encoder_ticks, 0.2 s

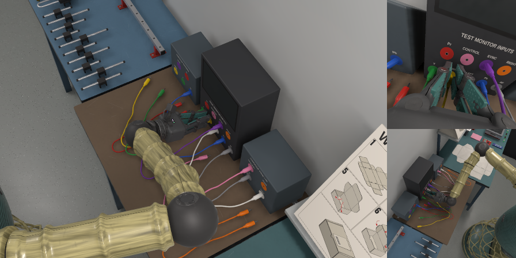R joints 98 23 56 112 10 80 120, 824 13 64, 95 -1 -31, -1 -100 0, 11. Torso joints 615. Camera 367 -743 1333, 27 48 -83, 87 -49 0
3158,2304,2687,3322,2160,2961,3412,11,615

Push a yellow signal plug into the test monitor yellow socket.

3154,2302,2686,3301,2144,2950,3417,0,615
